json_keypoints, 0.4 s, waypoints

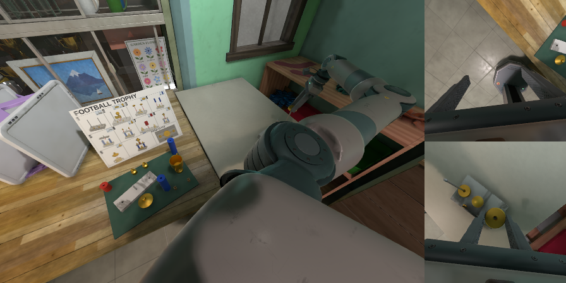R 98 -922 199, 25 6 -97, 22 -97 0, 49. L 410 364 396, 0 0 -100, 37 -93 0, 128. Base. Head -55 50. Camera 96 -65 713, 37 -53 -76, -82 -57 0
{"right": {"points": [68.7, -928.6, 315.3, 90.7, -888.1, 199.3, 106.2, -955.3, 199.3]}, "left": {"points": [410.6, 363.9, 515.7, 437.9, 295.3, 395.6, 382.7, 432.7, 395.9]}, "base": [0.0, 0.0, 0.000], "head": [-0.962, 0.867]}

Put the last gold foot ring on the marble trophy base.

{"right": {"points": [68.8, -929.0, 244.9, 91.9, -893.3, 128.9, 105.1, -950.7, 128.8]}, "left": {"points": [410.4, 364.4, 515.7, 437.7, 295.6, 395.7, 382.6, 432.9, 395.7]}, "base": [0.0, 0.1, 0.000]}
